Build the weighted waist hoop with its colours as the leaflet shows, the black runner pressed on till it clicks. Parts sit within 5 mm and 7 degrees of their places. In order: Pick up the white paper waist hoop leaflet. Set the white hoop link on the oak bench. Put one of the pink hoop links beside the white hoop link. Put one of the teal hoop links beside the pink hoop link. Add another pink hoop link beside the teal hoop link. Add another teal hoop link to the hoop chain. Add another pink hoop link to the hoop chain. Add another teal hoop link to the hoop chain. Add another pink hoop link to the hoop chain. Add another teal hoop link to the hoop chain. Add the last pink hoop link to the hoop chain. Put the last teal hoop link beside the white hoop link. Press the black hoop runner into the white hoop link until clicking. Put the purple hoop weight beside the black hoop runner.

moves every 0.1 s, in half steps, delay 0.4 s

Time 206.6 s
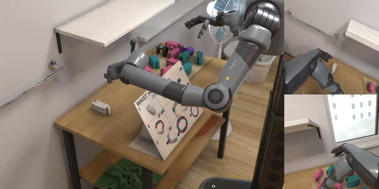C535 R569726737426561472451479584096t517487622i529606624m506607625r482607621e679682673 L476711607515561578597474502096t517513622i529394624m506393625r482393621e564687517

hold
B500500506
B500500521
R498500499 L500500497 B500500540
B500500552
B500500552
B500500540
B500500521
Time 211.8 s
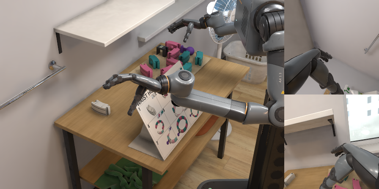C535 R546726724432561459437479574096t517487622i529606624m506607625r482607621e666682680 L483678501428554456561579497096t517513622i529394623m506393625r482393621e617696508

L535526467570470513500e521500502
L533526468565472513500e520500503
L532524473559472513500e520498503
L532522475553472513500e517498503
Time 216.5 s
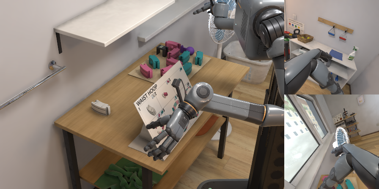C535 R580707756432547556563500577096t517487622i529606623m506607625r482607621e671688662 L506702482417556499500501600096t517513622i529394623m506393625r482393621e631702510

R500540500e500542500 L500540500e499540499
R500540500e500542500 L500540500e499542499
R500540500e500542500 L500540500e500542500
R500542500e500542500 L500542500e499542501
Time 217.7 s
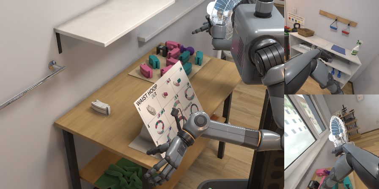C535 R580736756432547556563500577096t517487622i529606623m506607625r482607621e671716661 L506731482417556499500501600096t517513622i529394623m506393625r482393621e632731511

R500538500e500540500 L500540500e499540499
R500540500e500540500 L500540500e499540499
R500540500e500540500 L500540500e499540499
R500540500e500540500 L500540500e499540501
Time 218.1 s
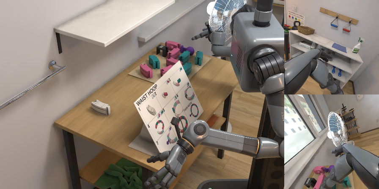C535 R580744756432547556563500577096t517487622i529606623m506607625r482607621e671723661 L506739482417556499500501600096t517513622i529394623m506393625r482393621e632738511

R500538500e501540501 L500538500e497540500
R500540500e500540500 L500540500e499542499
R500540500e500542500 L500540500e499542499
R500542500e500542500 L500542500e500542500
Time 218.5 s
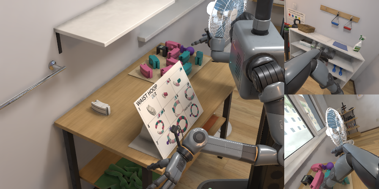C535 R580754756432547556563500577096t517487622i529606623m506607625r482607621e671734661 L506749482417556499500501600096t517513622i529394623m506393625r482393621e632749511

R500540500e501540501 L500538500e499540499
R500532500e501538504 L500534500e497540497
R500524500e501532504 L500524500e496534496
R500516500e500520503 L500514500e497520497
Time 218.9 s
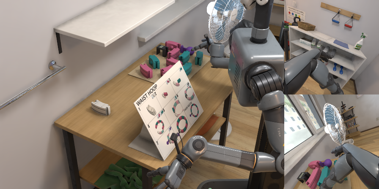C535 R580763756432547556563500577096t517487622i529606623m506607625r482607621e671744661 L506758482417556499500501600096t517513622i529394623m506393625r482393621e632758511

Re500506500 L500506500
hold
hold
hold
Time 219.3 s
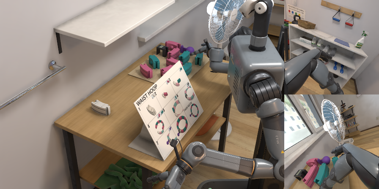C535 R580769756432547556563500577096t517487622i529606623m506607625r482607621e671750662 L506764482417556499500501600096t517513622i529394623m506393625r482393621e631765510

hold
E500498
E499492
E499488
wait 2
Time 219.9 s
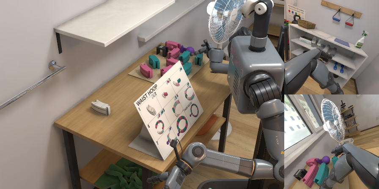C535 R580769756432547556563500577096t517487622i529606623m506607625r482607621e671750662 L506764482417556499500501600096t517513622i529394623m506393625r482393621e631765510

hold
hold
hold
hold
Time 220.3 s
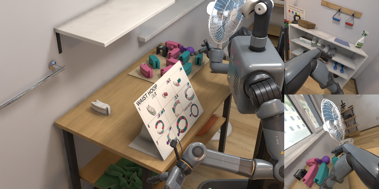C535 R580769756432547556563500577096t517487622i529606623m506607625r482607621e671750662 L506764482417556499500501600096t517513622i529394623m506393625r482393621e631765510

hold
L479498498500502497500t500497501i500503501m500503500r500503500
L456496500499506496500t500492502i499508501m500509500r501509500
L438492510496512493500t500489501i499511501m500512500r501512500e441494473
L432490521496518490500t500489501i499512500m500512500r501512500e438488468
L444486540496524487500t500489500i499511500m500512500r501512500e448484469
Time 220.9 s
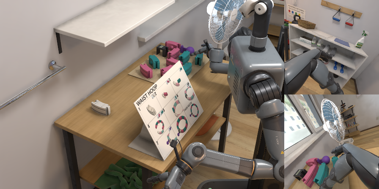C535 R580769756432547556563500577096t517487622i529606623m506607625r482607621e671750662 L504764481417557500500500600096t517512622i529395624m506394625r482394621e629765510

L462484556495530486500t500489500i499512500m500512500r501512500e465480472
L476484559496532487500t500489500i499512500m500512500r501512500e477478473
L482488556497534486500t500489500i499510500m500510500r501506500
L486490552500534486500t500497500i500505500m500505500r500505500
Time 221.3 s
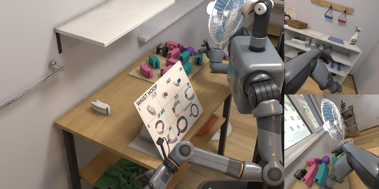C535 R580769756432547556563500577096t517487622i529606623m506607625r482607621e671750662 L491762487422563509513503599073t517499624i528410625m506409625r483409621e617763504

L492490549500534486500t500498500i500502500m500503500r500503500
L499492548502534487500t500497500r500503500
L505490548502534487500
L509492547502534487500t500495500i500504500m500502500e495470472
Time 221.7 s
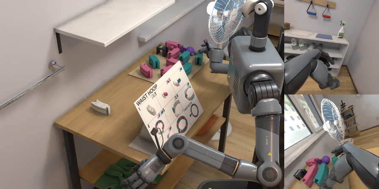C535 R580769756432547556563500577096t517487622i529606623m506607625r482607621e671750662 L486759500434570526538502592048t517487624i526422625m506421625r484420621e612758498

L512492547505534487500t500499500i500501500m500501500e496470473
L515494547505534487500e496474479
L517494547505534487500i500498500m500499500e496476482
L523496547506534489500
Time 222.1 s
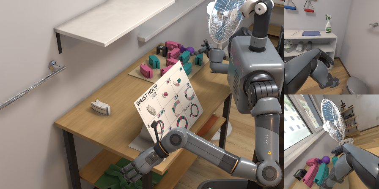C535 R580769756432547556563500577096t517487622i529606623m506607625r482607621e671750662 L487758510448575539558497582045t517484624i526423625m506423625r485422621e611754494

L527496549507534487500
L530496549507534487500
L530496549507534487500
L523498544506532486500
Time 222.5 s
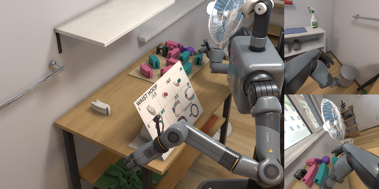C535 R580769756432547556563500577096t517487622i529606623m506607625r482607621e671750662 L492757522469578555578488561044t517484624i526423625m506423625r485423621e610747488

L513498540507532487500
L502500534509534486500
L494500531509534486500
L491500528509532486500
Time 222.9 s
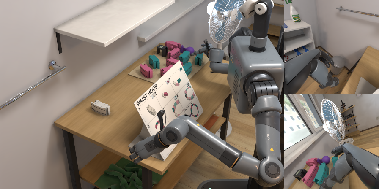C535 R580769756432547556563500577096t517487622i529606623m506607625r482607621e671750662 L499756534492577564589477539044t517484624i526423625m506423625r485423621e608744486

L492502530510532487500
L492502530510532487500
L492504530510532487500
L491504528510530487500
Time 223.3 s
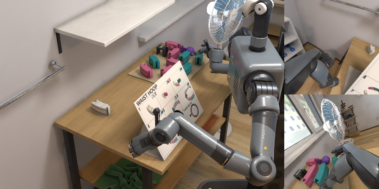C535 R580769756432547556563500577096t517487622i529606623m506607625r482607621e671750662 L499756541517572567593466513044t517484624i526423625m506423625r485423621e598742486

L492506527512530486500
L494508528512532486500
L494510528510530487500
L494510522510524490500
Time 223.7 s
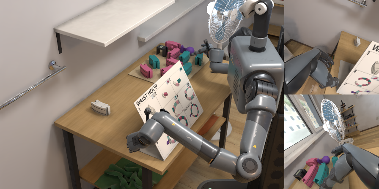C535 R580769756432547556563500577096t517487622i529606623m506607625r482607621e671750662 L499757548540564566589457488044t517484624i526423625m506423625r485423621e586741490

L497512517507520493500
L498514513506514494500
L498516510504508496500
L498510504501504499500
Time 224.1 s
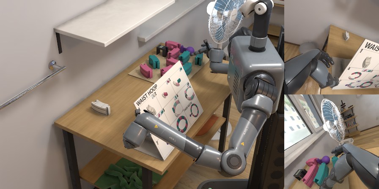C535 R580769756432547556563500577096t517487622i529606623m506607625r482607621e671750662 L498759553560553560579451465044t517484624i526423625m506423625r485423621e575741496

hold
hold
L505500509
L511500520500502500500
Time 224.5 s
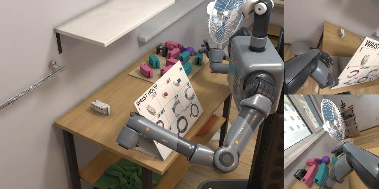C535 R580769756432547556563500577096t517487622i529606623m506607625r482607621e671750662 L498761555566550556575450457044t517484624i526423625m506423625r485423621e572742499

L516500531
L522500537
L527500543
L527498546
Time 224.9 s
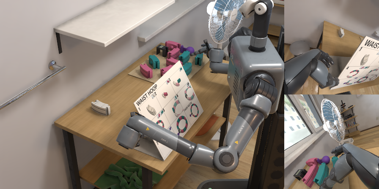C535 R580769756432547556563500577096t517487622i529606623m506607625r482607621e671750662 L498761556566550556575450457044t517484624i526423625m506423625r485423621e572742499

L523500539
L518500530
L514500523
L510500516
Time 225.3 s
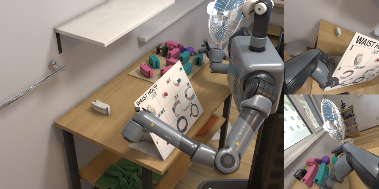C535 R580769756432547556563500577096t517487622i529606623m506607625r482607621e671750662 L503761565566550556574450456044t517484624i526423625m506423625r485423621e574744499

L504500507
L501500501
hold
hold
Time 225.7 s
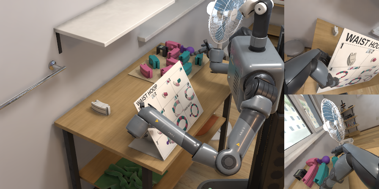C535 R580769756432547556563500577096t517487622i529606623m506607625r482607621e671750662 L507761571566550556575450456044t517484624i526423625m506423625r485423621e575746500

Lt500497500i500503500m500503500r500503500
Lt500494500i499505500m500505500r500505500
Li499505500m500505500r500505500
Lt500495500i499506500m500505500r500505500
Lt500495500i499506500m500505500r500505500
Lt500495500i499506500m500505500r500505500
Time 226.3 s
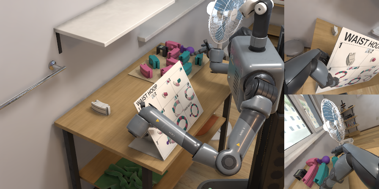C535 R580769756432547556563500577096t517487622i529606623m506607625r482607621e671750662 L507761572566550556575450456039t517481624i526426625m506425625r485425621e576747500

Lt500495500i499506500m500505500r500505500
Lt500495500i499506500m500505500r500505500
Lt500495500i499506500m500505500r500505500
Lt500495500i499506500m500505500r500505500
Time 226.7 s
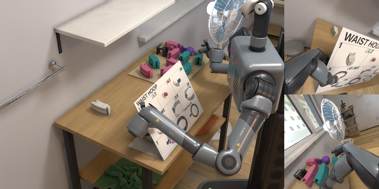C535 R580769756432547556563500577096t517487622i529606623m506607625r482607621e671750662 L507761572566550556575450456026t517475624i525433625m506432625r485431621e576747500

Lt500494500i499506500m500505500r500505500
Lt500494500i499507500m500505500r500505500
Lt500494500i499507500m500505500r500506500
Lt500494500m500505500r501506500
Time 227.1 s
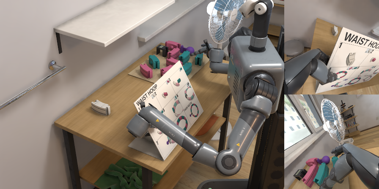C535 R580769756432547556563500577096t517487622i529606623m506607625r482607621e671750662 L507761572566550556575450456013t517469624i525440625m506438625r486438621e576747500

Lt500494500i500502499m500505500r501506500
L497498491t500493498i499507498m500502499r501506500
L493496484t502481492i499514495m500504497r500504498
L488496476t504469485i498519492m500506496r500506497
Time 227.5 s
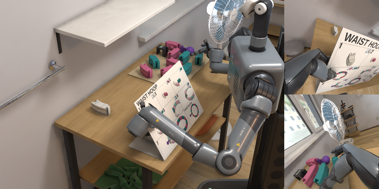C535 R580769756432547556563500577096t517487622i529606623m506607625r482607621e671750662 L507761572566550556575450456001t517463624i524446626m506444625r487444621e576747500

L484498466t505465482i498521490m500507496r500506497
L478500454i498522490m500507497r500505498
L474498447
L472498441
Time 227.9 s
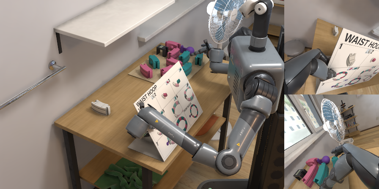C535 R580769756432547556563500577096t517487622i529606623m506607625r482607621e671750662 L506761570566550556575450456000t517462624i524448625m506447624r487447621e575746500

L469500438t506466483
L468500434
L468498434
L469498436
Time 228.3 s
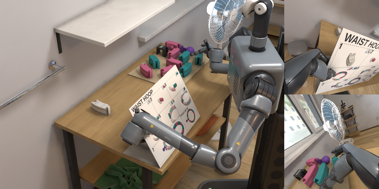C535 R580769756432547556563500577096t517487622i529606623m506607625r482607621e671750662 L500761557566550556575450456000t516461624i524448625m506447624r487447621e573743498

L469498436
L469498438
L472500444
L478500454
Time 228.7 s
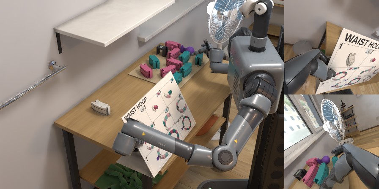C535 R580769756432547556563500577096t517487622i529606623m506607625r482607621e671750662 L494761543566549556574450456000t516461624i524449625m506447624r487447621e569738499

L484498466
L488498476497500500500
L492498483
L497500491
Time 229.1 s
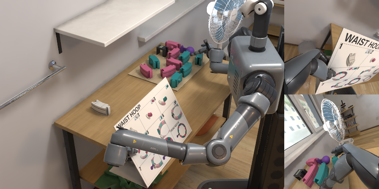C535 R580769756432547556563500577096t517487622i529606623m506607625r482607621e671750662 L487761531566549556574450456000t516461624i524449625m506447624r487447621e563733501

hold
hold
hold
R483496514499498499500t500505501i499495501m500494500r500495500
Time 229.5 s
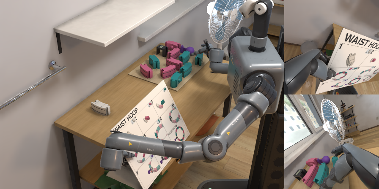C535 R580769756432547556563500577096t517487622i529606623m506607625r482607621e671750662 L486761527566550556574449456000t516461624i524449625m506447624r487447621e560730502

R461490526497496497500t500511502i499489501m500489500r501489500
R443492536497494494500i499489501m500488500r501488500e458532560
R427494539496492493500t500512500i499488500m500488500r501489500e441540562 Lt507466482r500506497
R412496532493488493500t500511500i499488500m500488500r501488500e433534572
R400498523493486490500t500510500i499489500m500488500r501488500e433524581
